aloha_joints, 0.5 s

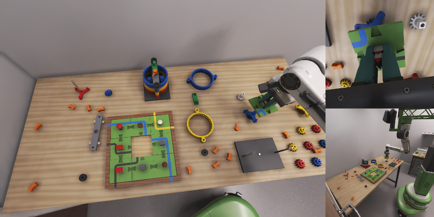R joints -55 -48 70 124 45 -99 103, 539 -317 94, 0 0 -100, 98 -18 0, 14. Torso joints 547. Base. Head -30 65. Camera 495 165 645, 37 -21 -91, -50 -87 0
[-0.962, -0.842, 1.226, 2.161, 0.787, -1.731, 1.798, 0.15, 0.547, 0.000, 0.000, 0.000, -0.524, 1.135]

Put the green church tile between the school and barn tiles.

[-1.126, -0.895, 1.068, 2.296, 0.757, -1.704, 1.550, 0.09, 0.547, 0.000, 0.000, 0.000, -0.525, 1.133]
